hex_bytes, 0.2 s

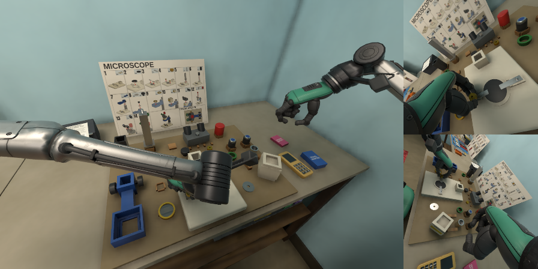R 292 255 402, 0 100 0, -97 0 23, 10, tips 18 30 106, 18 65 108, 6 44 74, -10 40 66, -21 39 59. L -13 382 238, 0 100 -1, 50 0 -87, 12, tips 16 -33 124, 23 -60 125, 6 -61 125, -10 -40 62, -21 -40 56. Base. Head -14 26. Camera 437, 3 61 79, 100 -5 0

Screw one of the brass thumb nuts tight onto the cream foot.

800800800800800800E6380080080080080080080080080080080080080080080080880C7FB80E803D3BFFF8008008007FE8137FA8008008008018017E97FD7F97F1800800800800800
